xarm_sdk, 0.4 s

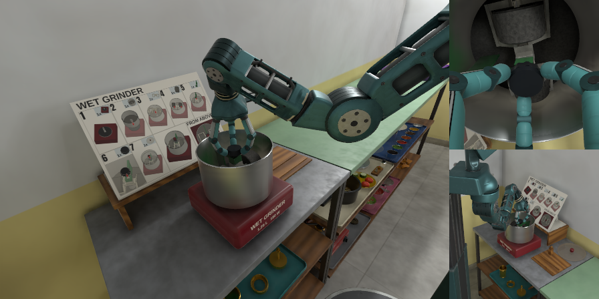R 205 480 226, -1 0 -100, -100 -9 1, 40, tips 0 -26 152, 26 15 153, -25 14 152. Base. Camera -311 418 514, 86 15 -49, 10 -99 -12
arm.set_servo_cartesian([205.3, 480.0, 226.4, 179.7, -0.1, -84.6])
arm.set_gripper_position(228)
arm.move_thumb(0.0, -26.3, 151.5)
arm.move_index(25.8, 14.9, 152.6)
arm.move_middle(-24.6, 14.2, 151.9)
base.move(0.0, 0.0, 0.0)

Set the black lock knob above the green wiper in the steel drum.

arm.set_servo_cartesian([204.5, 479.1, 234.3, 179.6, -0.1, -84.5])
arm.set_gripper_position(325)
arm.move_thumb(0.0, -36.3, 152.2)
arm.move_index(32.5, 18.5, 152.3)
arm.move_middle(-31.7, 18.3, 152.7)
